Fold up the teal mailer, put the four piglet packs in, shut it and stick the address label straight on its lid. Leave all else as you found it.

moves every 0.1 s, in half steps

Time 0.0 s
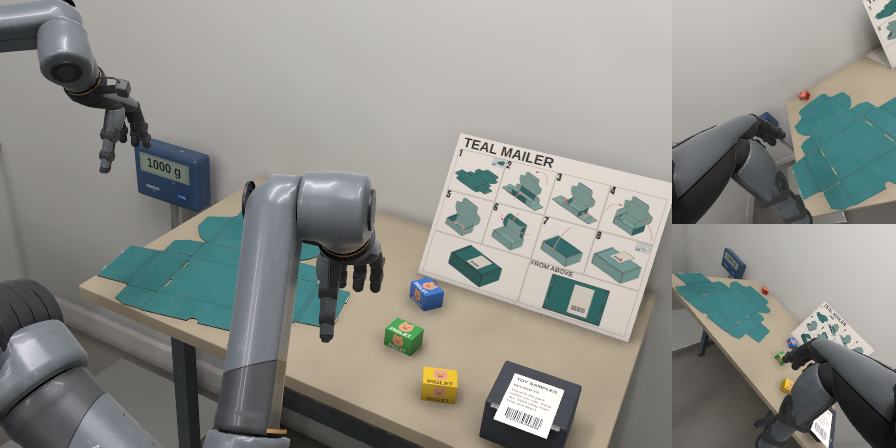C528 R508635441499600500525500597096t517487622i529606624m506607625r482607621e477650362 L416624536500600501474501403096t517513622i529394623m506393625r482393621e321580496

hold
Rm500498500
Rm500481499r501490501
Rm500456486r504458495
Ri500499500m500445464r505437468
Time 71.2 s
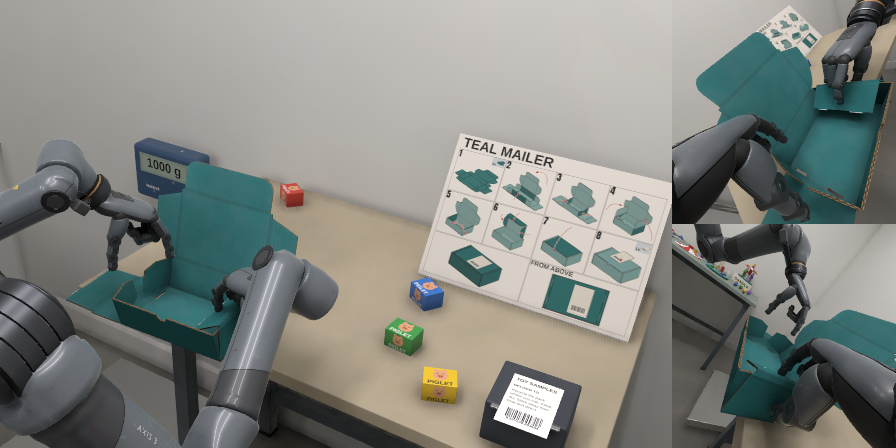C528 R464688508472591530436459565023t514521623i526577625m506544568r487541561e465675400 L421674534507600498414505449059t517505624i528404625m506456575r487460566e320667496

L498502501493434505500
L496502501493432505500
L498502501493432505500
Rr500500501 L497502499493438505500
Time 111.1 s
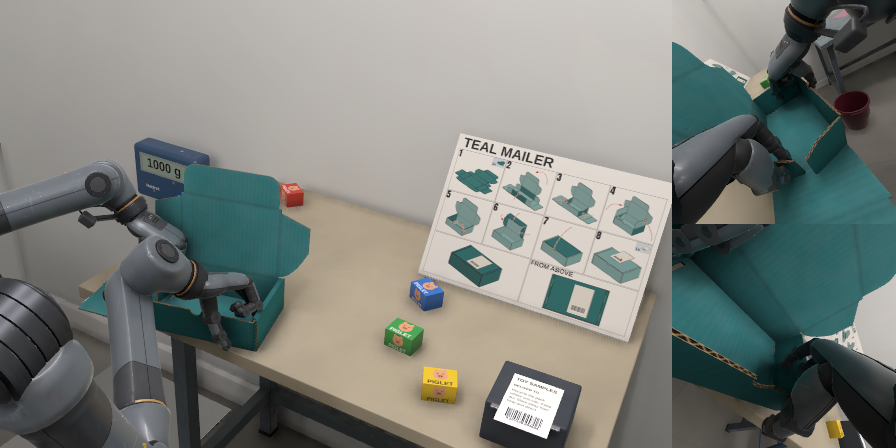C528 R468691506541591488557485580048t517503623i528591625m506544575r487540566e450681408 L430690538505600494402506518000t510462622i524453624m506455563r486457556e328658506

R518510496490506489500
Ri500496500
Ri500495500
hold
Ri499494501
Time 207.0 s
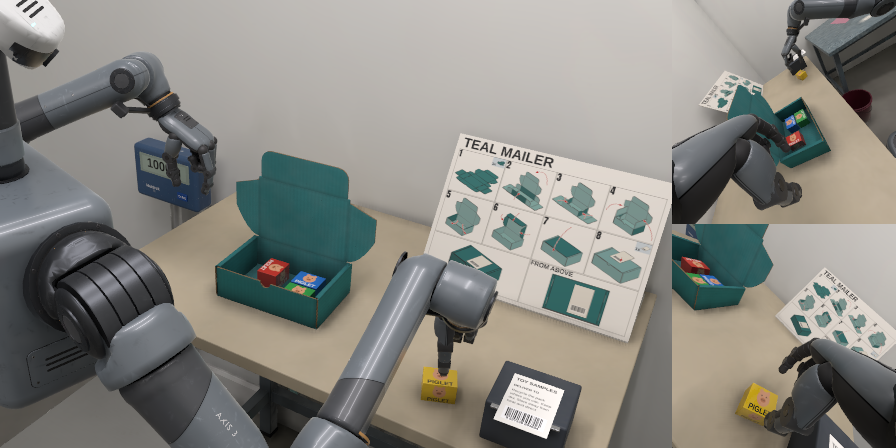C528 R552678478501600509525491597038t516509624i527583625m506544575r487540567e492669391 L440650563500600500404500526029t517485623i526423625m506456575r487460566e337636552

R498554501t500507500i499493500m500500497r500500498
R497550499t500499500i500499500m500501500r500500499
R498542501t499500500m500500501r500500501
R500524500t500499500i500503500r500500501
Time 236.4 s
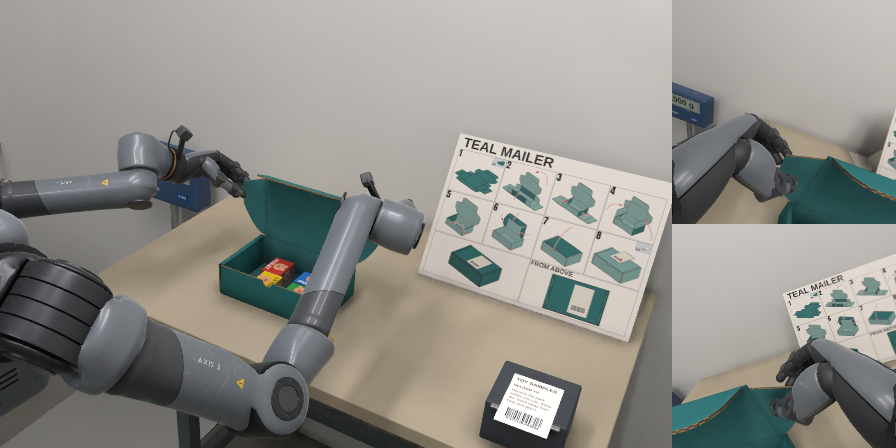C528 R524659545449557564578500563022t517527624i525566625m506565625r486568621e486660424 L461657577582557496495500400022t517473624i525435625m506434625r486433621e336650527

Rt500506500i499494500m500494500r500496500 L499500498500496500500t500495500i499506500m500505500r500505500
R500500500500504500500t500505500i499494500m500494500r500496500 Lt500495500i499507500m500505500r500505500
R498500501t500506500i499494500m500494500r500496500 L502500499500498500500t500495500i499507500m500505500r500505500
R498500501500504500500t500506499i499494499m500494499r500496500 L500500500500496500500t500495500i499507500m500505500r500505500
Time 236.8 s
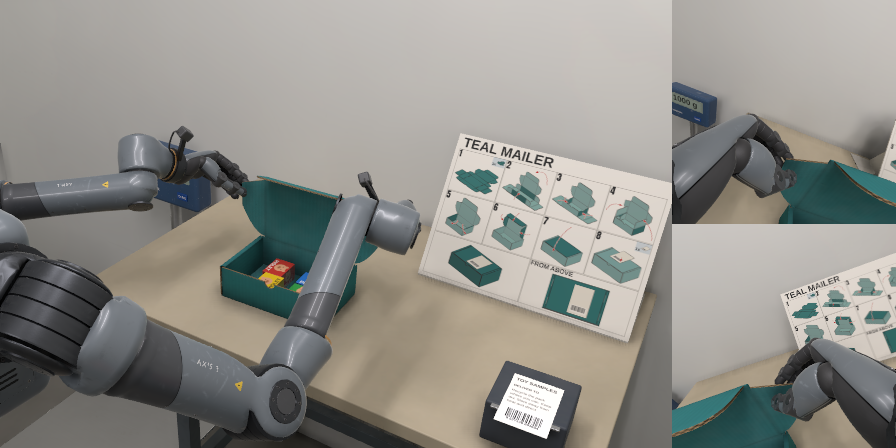C528 R524659545450557565579500561010t517532624i525559625m506559625r486563621e485661424 L461657577582557498497500400011t517468624i525441625m506439625r486438621e337651526

Rt500506499i499493499m500494499r500496500 L500500500500496500500t500495500i499507499m500505500r500505500
R499500498500504500500t501506498i500497499m500498499r500499500 L499500498500496500500t500495500m500499500r500505500
Rt502518494i499492497m500496498r500498499 L500500500500496500500r500505500
Rt504528488i499488494m500493496r500496499 Lt501490496i499507497m500504498r501508500
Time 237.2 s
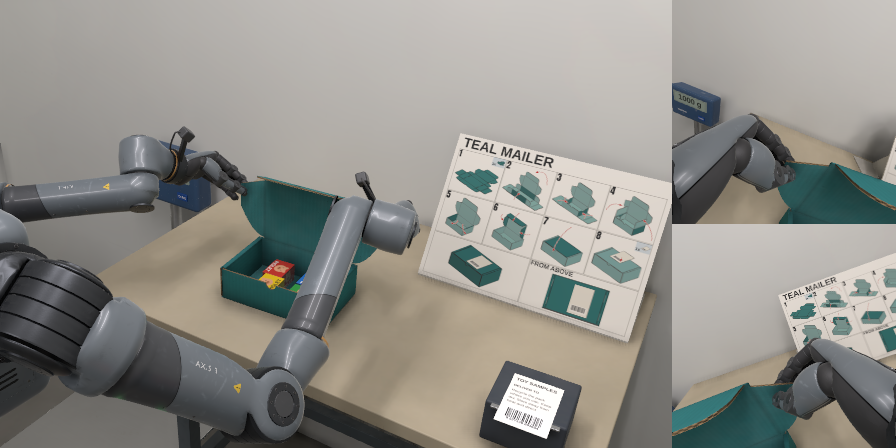C528 R524659545452557566581500559001t516536623i524552624m506556625r486561621e485661424 L461657577582557500501500400003t517463624i524447625m506441625r487445621e337652526

R496500499500506500500t504529486i499487493m500491494r500495498 L501500496500494500500t503479491i499514494m500508497
R489500493500520500500t504528487i499486494m500489495 L500500489500480500500t504470485i498519491m500510496
R483500489500530500500i499486493 L500500483500470500500t504472486
R481500488500534500500 L501500478500468500500i498519491m500509496
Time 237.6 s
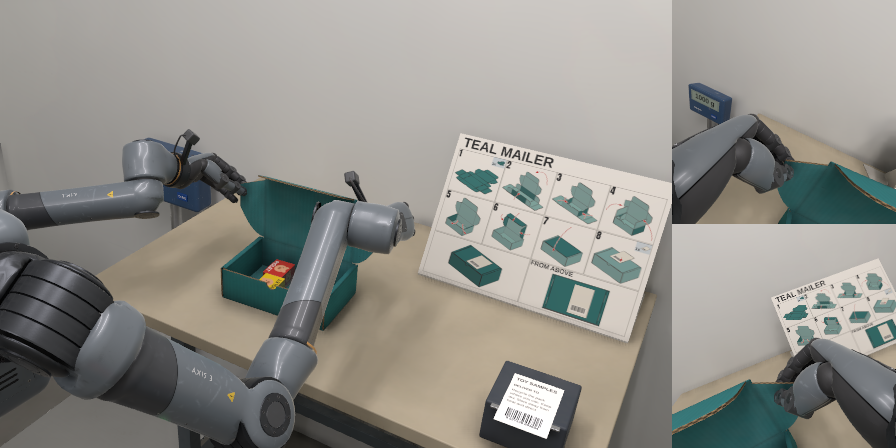C528 R523659544461558572588500548000t516539623i524552624m506555625r486560620e481666422 L461657575581557511514500401000t516460623i524448625m506443624r487452621e341655524

R480500490500534500500 L503500478500468500500t505474487
R476502494501534502500 L505500479500468500500e543512489
R475502494503534501500 L509500478502466499500e548508491
R475500494502534499500 L508500476502466499500
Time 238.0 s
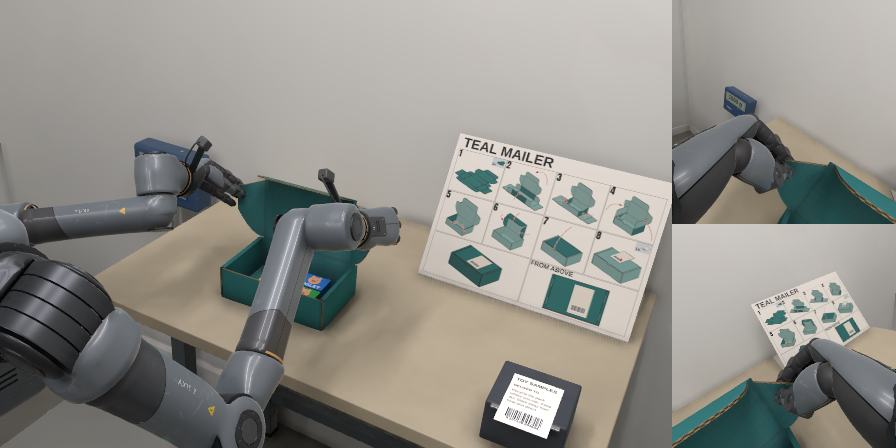C528 R520659541478558579596500526000t516539622i524552623m506555625r486559620e471673423 L461658572577557528535500406000t516459622i524447625m506443624r487452621e349658521

R471500496500530500500 L511498473500472500500
R465500498500522500500 L518498466500482500500
R457500498500516500500t505525488i499483492r500499500e478510499 L521500463500488500500t506476488i498521490m500511495
R455502499500510500500e495506491 L523500462500492500500
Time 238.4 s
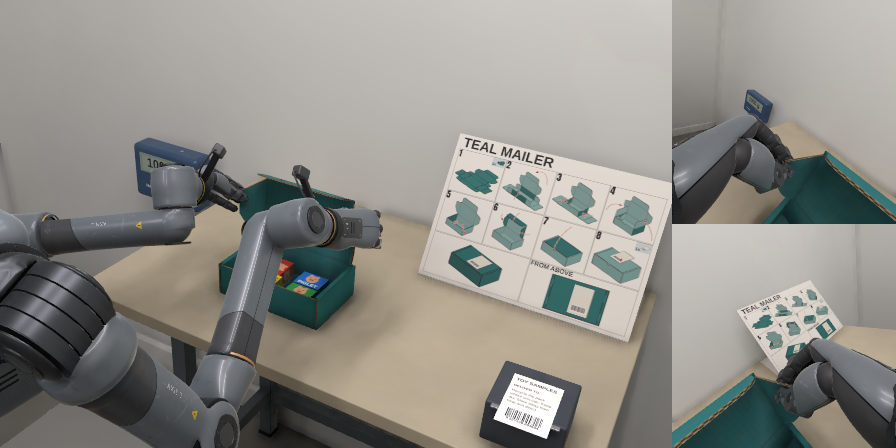C528 R515659540497558582600500504000t517540623i524553624m506553624r487557619e464676425 L462658566569557543553500415000t517459622i524446625m506445623r487452621e358660518

R455506499501508502500e497504491 L523502462500492500500t504475488m500507497
R454508502501510502500e494504494 L525506463500492500500t503473487i498521490m500503498e535496490
R462508505500508500500e495502498 L523506468500494500500e529490498
R475508507i499483493m500494497r500499500e498502501 L519504481m500501499
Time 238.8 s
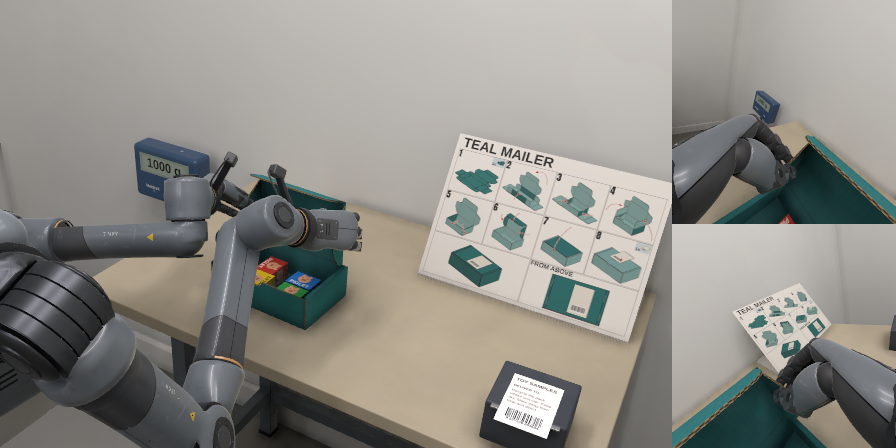C528 R508659538504557582600500495000t518539623i524554624m506552624r487557619e463677423 L465658560566557550560500420000t520462623i524444626m506448622r487452621e364659516

L513504489
hold
hold
Re516494496
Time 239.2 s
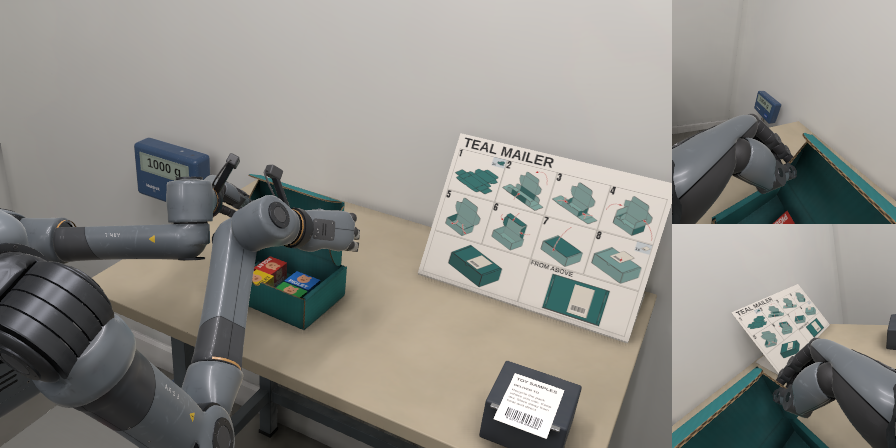C528 R507659538505557582600499495000t518539623i524555625m506553624r487556619e463677423 L466658560565557550561500421000t520462623i524443626m506448622r487452621e365659516

Rt502525488i498481491r500499500e543482484 Lt500471486m500501500
Re564470477
Re570462477
Re569458479
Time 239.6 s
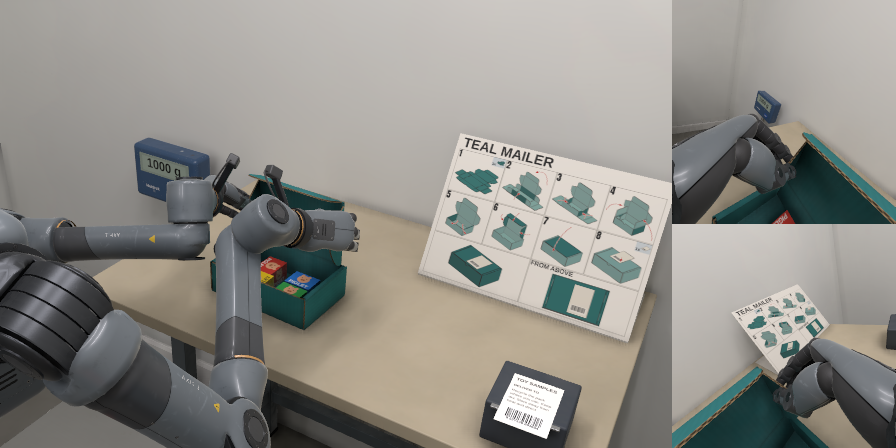C528 R507659538505557582600499494000t518539623i524555624m506553624r487555619e475672419 L466658559565557550561500420000t519461623i524442626m506447623r487452621e365659516

Re568452482 L509504497
Rt501525489i498480491r500499500e564446483 Lt503477489i498522491m500505498r500501500
R501506502e560442483 L503500501500502500500t504484492i499517492m500505498r500497500
Re555438487 Lt504482492i499517492m500505498
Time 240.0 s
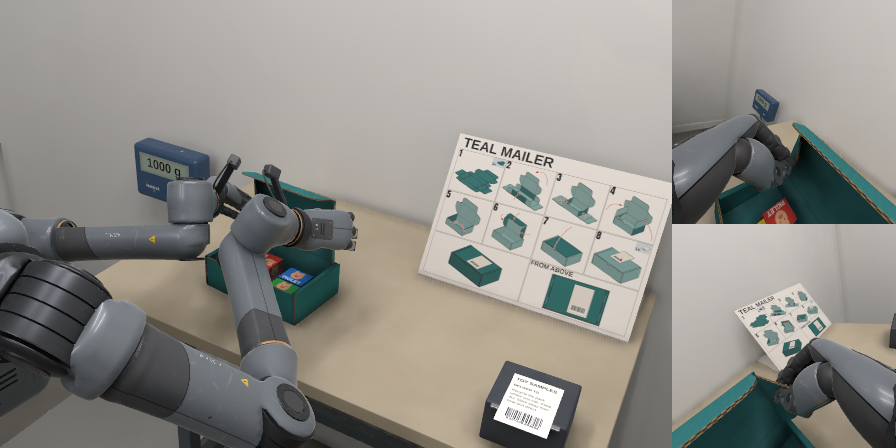C528 R506659539504557582600499496000t517539623i524553624m506553624r487554619e488660415 L467659559566557549559500419000t516454621i524447625m506448623r487452621e365659516

R500506500e550436491 Lt504481491i499518492m500505498
R494506500499502503500e540442498 Lt504480490i499518492
R478506499499510503500e522462513 Lt504479489i498519491m500506497
R470506498498514501500e506482523 Lt504480490m500505498
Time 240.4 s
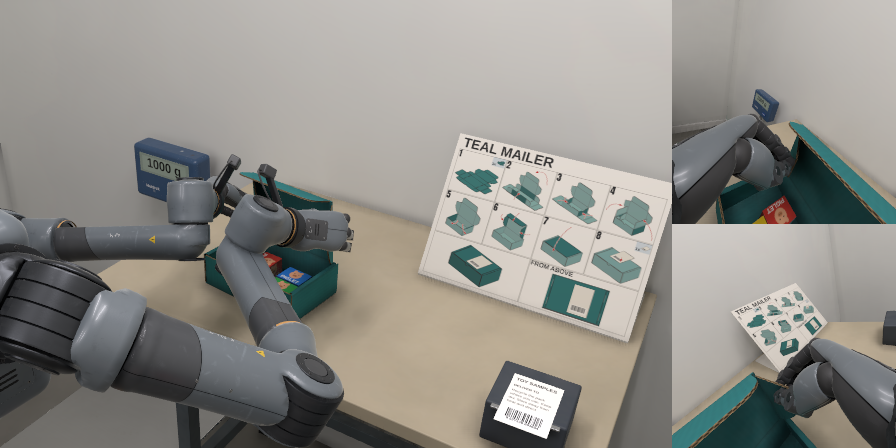C528 R504659539506556582600500493000t516539623i524552624m506553624r487554620e496649415 L467659559566557548559500419000t516453621i524447625m506448623r487449621e365659516

R478504499 Lt503488494i499513494m500503499
Lt502496497i499508497m500501500
Lt500504500i500503499m500498501
R500504500498500501500t504526488i499484492m500492496r500498499 Lt500505501i500502500m500497502
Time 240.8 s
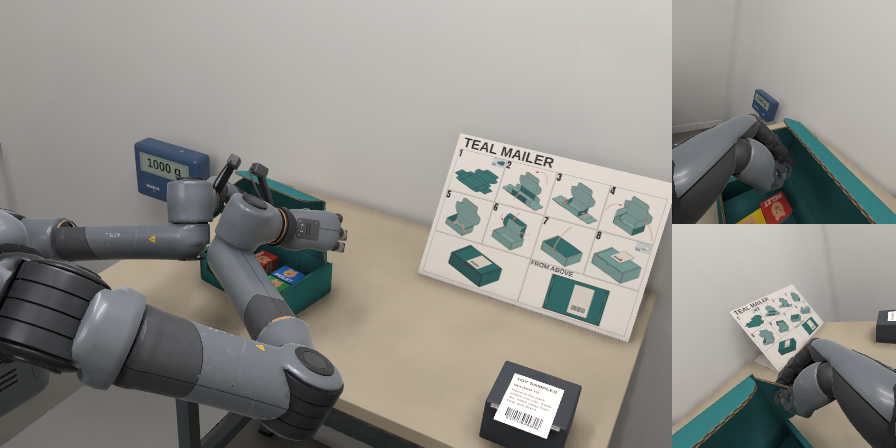C528 R501659539509556582599500489000t516539623i524552624m506553625r487555620e496649417 L467658559566557548559500419000t516457621i524447625m506447624r487449621e365659516

Lt500504501m500497501
R501504502 Lm500499500
Lt501492497i499507497m500503499
Lt503480491i499513494m500506497
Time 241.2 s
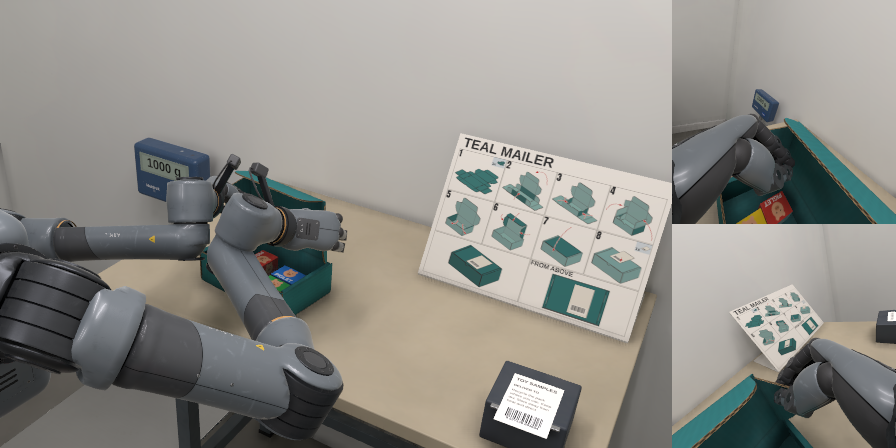C528 R501659539509557582599500489000t516539623i524552624m506553625r487555620e496649417 L467658559566557548559500419000t515458621i524450625m506447624r487449621e365659516

Rt502517493i499489495m500495497 L495500498t503479490i499510495m500506497r500499500
Rt500504499i500497499m500499500r500499500 L479502488t502492496i500502499m500499499r500495500
R501504502t500499500i500501500m500501500r500501500 L464502483500502500500t501505500i501494500m500496500r499494500
R501504504t500499500i500502500m500502500r500502500 L455502488500506500500t500519503i501484501m500489501r499489500
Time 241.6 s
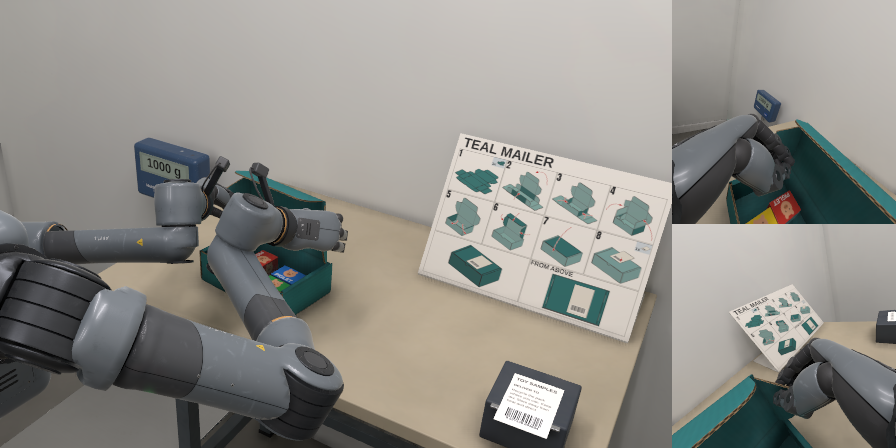C528 R501659539509557582599500489001t516537623i524553624m506555625r487556620e496649417 L462659556567557548558500418000t515457620i524446625m506444623r487444621e361661516

Rt500499500i500502500m500502500r500503500 L454504502500512500500t500524503i502480501m500488501r499487500
R501502504t500498500i500502500m500503500r500503500 L455506516498520501500m500486501e424500513
R503500501t500497500i500503500m500503500r500503500 L454508527498524501500t501509501r499491500e414494516
R502498499500496500500t500491500i501510500m500509500r499509501 L454508531500526500500e410490511
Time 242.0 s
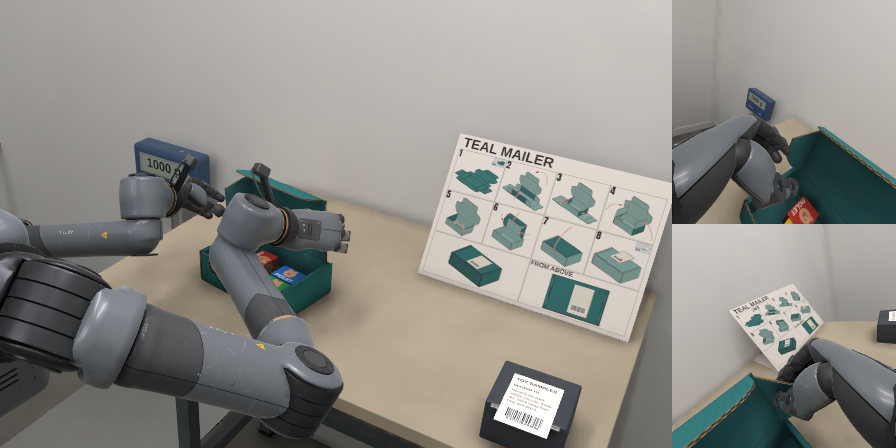C528 R502660539509557582599500489005t516535623i524556624m506558625r486559620e496648417 L453660559572558538547500412033t515478623i526428626m506430625r486432621e345662518

R502498495500490500500t501487500i501515501m500514500r499514501 L460506529500524500500i500500499e419488506
R505500490500486500500t501490500 L471502525500520500500i500501499e440486505
R506502487500482500500m500506500 L481500524500514500500t500499500e459488504
R505500490500480500500t500498500r500501500 L492500520500508500500
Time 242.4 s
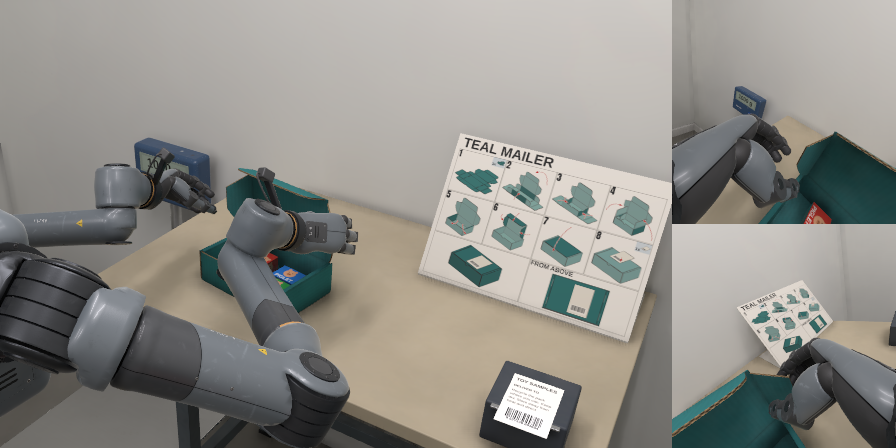C528 R502660538501557582600500499031t517523623i526570625m506571625r485573621e498647412 L446661565577558527533500406034t516479623i526428625m506428625r485429621e332659520

R505500490500482500500i500501500r500499500 L501498515t501499501i500501500
hold
L499498503
hold
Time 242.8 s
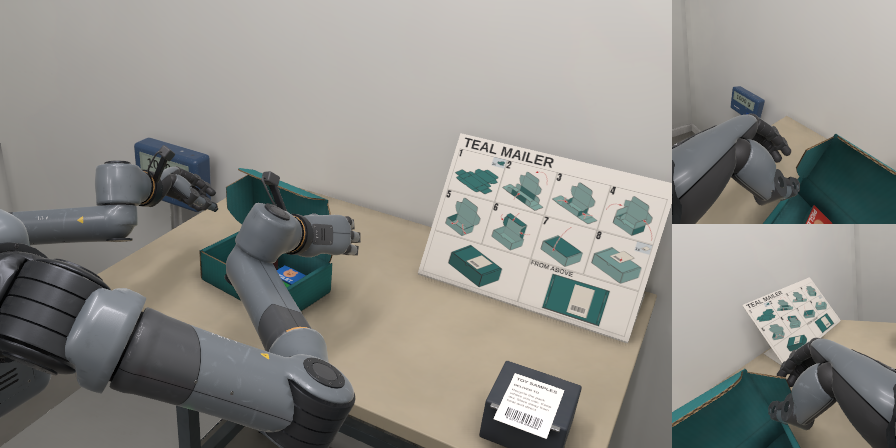C528 R503660536494557582600500507032t517522623i526571625m506571625r485572621e499645408 L446660567578558526532500405033t517478624i526429625m506428625r485428621e331659520

hold
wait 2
R499498498
R499498496
hold
